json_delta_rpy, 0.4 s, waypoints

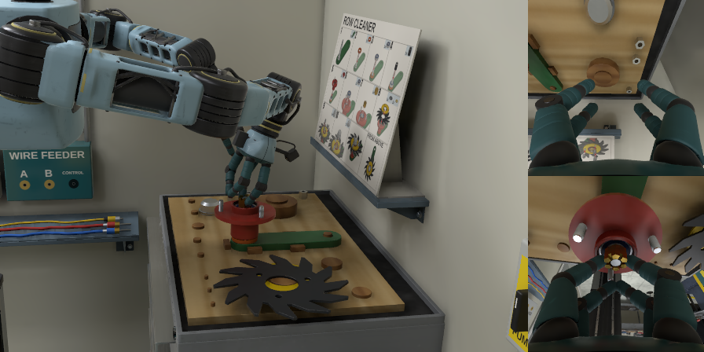R 423 34 131, -37 -8 -93, 20 -98 0, 21, tips 19 -19 131, 19 18 131, -19 6 127, -19 -6 127. L 453 272 177, 43 -1 -90, 1 100 0, 53, tips 18 35 131, 19 -35 131, -19 -34 131, -19 34 131. Base. Camera 217 -1198 563, 20 93 -30, 98 -19 4

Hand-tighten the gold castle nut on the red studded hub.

{"right": {"position": {"x": -0.3, "y": 0.2, "z": -0.6}, "rotation": {"roll": 0.0, "pitch": 0.0, "yaw": -3.1}, "grip": 0.18, "thumb": {"thumb_x": 0.0, "thumb_y": -0.7, "thumb_z": 0.0}, "index": {"index_x": 0.0, "index_y": 1.5, "index_z": 0.0}, "middle": {"middle_x": 0.0, "middle_y": 1.5, "middle_z": 0.0}, "ring": {"ring_x": 0.0, "ring_y": -0.5, "ring_z": 0.0}}, "left": {"position": {"x": 0.0, "y": 0.2, "z": 0.0}, "grip": 0.47, "thumb": {"thumb_x": 0.0, "thumb_y": -0.2, "thumb_z": 0.0}, "index": {"index_x": 0.0, "index_y": -0.2, "index_z": -0.1}, "middle": {"middle_x": 0.0, "middle_y": -0.1, "middle_z": 0.0}, "ring": {"ring_x": 0.0, "ring_y": 0.0, "ring_z": 0.1}}}
